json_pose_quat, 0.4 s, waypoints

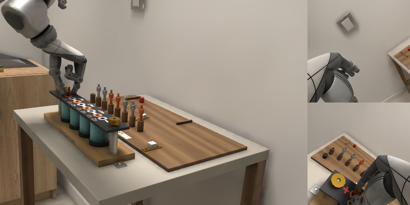R 471 -11 96, 2 0 -100, 100 -1 2, 3, tips 17 39 134, 17 67 135, 7 49 68, -11 47 60. L 539 343 305, 0 0 -100, -100 0 0, 104, tips 9 10 133, 25 -112 135, 6 -113 135, -11 -113 131. Base. Camera 111 -868 343, 58 76 -28, 81 -59 7
{"right": {"position": [0.471, -0.011, 0.096], "rotation": [0.007, 0.711, 0.703, 0.009], "gripper": 0.003, "thumb": [0.017, 0.039, 0.134], "index": [0.017, 0.067, 0.135], "middle": [0.007, 0.049, 0.068], "ring": [-0.011, 0.047, 0.060]}, "left": {"position": [0.539, 0.343, 0.305], "rotation": [0.001, 0.707, -0.707, 0.000], "gripper": 0.104, "thumb": [0.009, 0.010, 0.133], "index": [0.025, -0.112, 0.135], "middle": [0.006, -0.113, 0.135], "ring": [-0.011, -0.113, 0.131]}, "base": [0.000, 0.000, 0.000]}

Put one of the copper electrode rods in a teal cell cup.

{"right": {"rotation": [0.008, 0.711, 0.703, 0.009], "gripper": 0.009, "thumb": [0.016, 0.035, 0.134], "index": [0.017, 0.070, 0.135], "ring": [-0.011, 0.046, 0.060]}, "left": {"position": [0.539, 0.342, 0.305]}}
